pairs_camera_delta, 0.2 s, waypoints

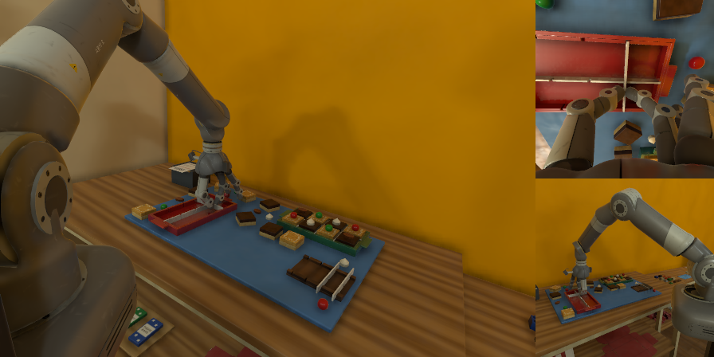R -180 76 954, -6 93 36, 58 -27 77, 0, tips 0 -12 176, 30 104 173, 0 10 178, -30 100 174. Base. Camera 437, 9 -94 -32

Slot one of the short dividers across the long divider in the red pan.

position x=+0 y=+3 z=+1 grip=+3 thumb thumb_x=+0 thumb_y=-3 thumb_z=+0 index index_x=+0 index_y=+0 index_z=+0 middle middle_x=+0 middle_y=+2 middle_z=+0 ring ring_x=+0 ring_y=+0 ring_z=+0 | base forward=+0 left=+0 turn_left=+0.0
